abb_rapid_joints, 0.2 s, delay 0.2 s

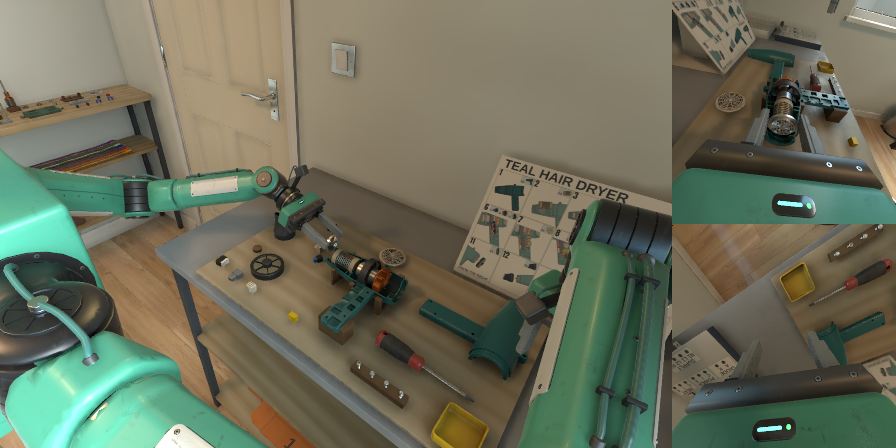R joints 84 85 -70 92 90 -105 26, 482 -627 212, -1 0 -100, 33 94 -1, 68. L joints 55 17 -61 87 98 -46 134, 608 -142 108, 1 -93 -35, -100 -2 1, 43. Torso joints 572. Base. Camera 67 -594 651, 63 51 -58, 64 -77 2
T_ROB_R: MoveAbsJ [84.2,85.3,-70.2,92.3,89.8,-104.6,26.3], vmax, fine, tool0;
T_ROB_R: g_MoveTo 67.9;
T_ROB_L: MoveAbsJ [54.5,17.2,-61.1,87.2,98.3,-45.6,134.3], vmax, fine, tool0;
T_ROB_L: g_MoveTo 43.3;
Set_torso [571.7];
Set_base [0.0,0.0,0.0];

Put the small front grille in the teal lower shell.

T_ROB_L: MoveAbsJ [54.1,17.0,-60.9,87.2,98.1,-45.1,133.9], vmax, fine, tool0;
T_ROB_L: g_MoveTo 40.0;
Set_base [0.0,0.1,0.0];
